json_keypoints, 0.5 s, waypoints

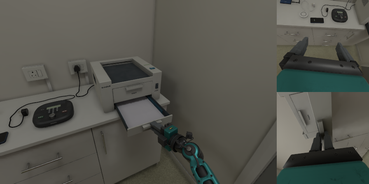R 515 -310 44, 97 15 -17, -17 -2 -99, 14. L 392 369 276, 78 -10 -62, -15 -99 -3, 94. Camera 121 -39 504, 78 -38 -50, -44 -90 0
{"right": {"points": [397.5, -327.4, 64.1, 517.4, -309.6, 60.7, 511.7, -310.1, 27.1]}, "left": {"points": [298.7, 380.6, 350.2, 384.1, 312.7, 274.4, 400.7, 425.4, 277.7]}}

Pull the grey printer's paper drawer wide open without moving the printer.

{"right": {"points": [333.1, -325.3, 65.3, 451.7, -307.6, 53.9, 448.2, -308.1, 34.2]}, "left": {"points": [298.5, 380.5, 350.2, 383.9, 312.7, 274.4, 400.4, 425.4, 277.8]}}
